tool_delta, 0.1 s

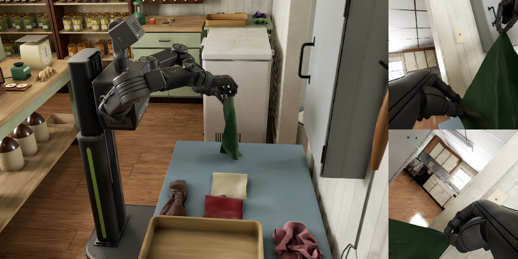R 129 579 1370, 48 87 13, 85 -50 20, 0, tips 13 38 102, 19 45 105, 4 44 104, -8 36 47, -19 35 43. L 127 716 1572, 32 63 -71, -78 60 19, 0, tips 12 -34 106, 21 -42 105, 2 -39 106, -8 -36 47, -18 -35 43. Base. Camera 1675, -1 47 88, 100 3 0

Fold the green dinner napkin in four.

R490488500499506490500t501505498i500497499m501498499r500500500l501500500 L508489483491499517501t501482494i497507497m502507496r500501501l500500500 B500500500
